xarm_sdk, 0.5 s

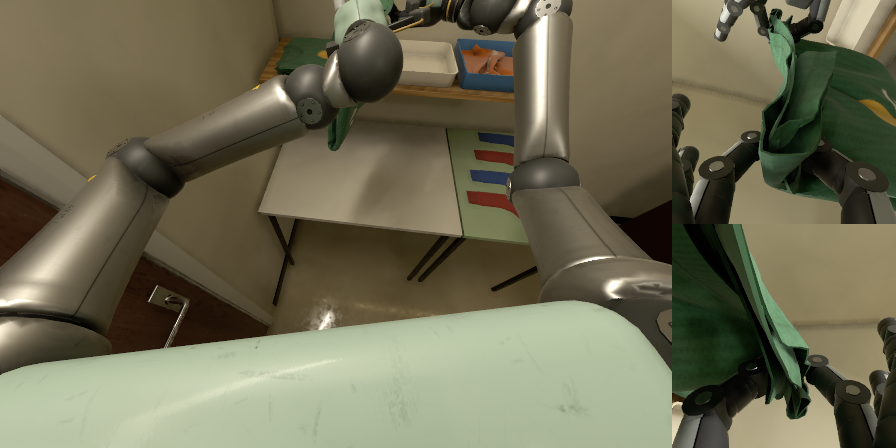R 808 -193 1479, 73 68 -7, 4 6 100, 1, tips 0 -11 146, 23 78 145, 0 7 148, -23 78 145. L 645 -105 1476, 98 -11 -16, -19 -22 -96, 1, tips 0 13 145, 23 -78 145, 0 -7 148, -23 -78 145. Base. Head -6 59. Camera 125 -10 1653, 51 -6 -86, -11 -99 0
right.set_servo_cartesian([807.8, -192.9, 1478.7, 93.7, 1.0, 132.9])
right.set_gripper_position(6)
right.move_thumb(0.0, -11.2, 145.6)
right.move_index(23.0, 77.9, 145.5)
right.move_middle(0.0, 7.4, 147.8)
right.move_ring(-23.0, 78.0, 145.2)
left.set_servo_cartesian([644.6, -105.5, 1476.1, -99.8, -13.4, -94.0])
left.set_gripper_position(10)
left.move_thumb(0.0, 12.6, 145.5)
left.move_index(23.0, -77.9, 145.2)
left.move_middle(0.0, -6.5, 147.8)
left.move_ring(-23.0, -77.5, 145.1)
base.move(0.0, 0.0, 0.0)
head.move(-6.3, 58.8)

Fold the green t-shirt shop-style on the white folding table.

right.set_servo_cartesian([803.1, -195.6, 1498.1, 93.7, 0.8, 138.8])
right.set_gripper_position(0)
right.move_thumb(0.0, 23.1, 123.0)
right.move_index(23.0, 77.8, 145.5)
right.move_middle(0.0, -41.3, 106.6)
right.move_ring(-23.0, 78.3, 144.9)
left.set_servo_cartesian([637.7, -113.3, 1495.8, -99.1, -19.2, -91.0])
left.set_gripper_position(0)
left.move_thumb(0.0, -22.1, 123.1)
left.move_index(23.0, -77.8, 145.3)
left.move_middle(0.0, 41.7, 106.8)
left.move_ring(-23.0, -78.3, 145.2)
base.move(0.1, -0.1, 0.0)
